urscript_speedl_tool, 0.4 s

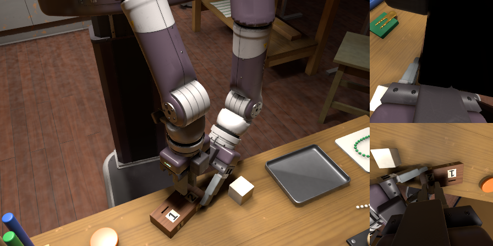R 0 570 413, 0 100 0, -67 0 -75, 19. L 19 611 423, -48 71 -52, -74 -1 67, 60. Camera 637, 0 69 72, 100 0 0

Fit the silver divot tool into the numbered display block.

speedl(in_tool([0.001, -0.002, 0.000, 0.00, -0.01, 0.00]), a=5) # right
rq_move(163) # right
speedl(in_tool([0.000, 0.000, 0.000, 0.00, 0.00, 0.00]), a=5) # left
rq_move(120) # left
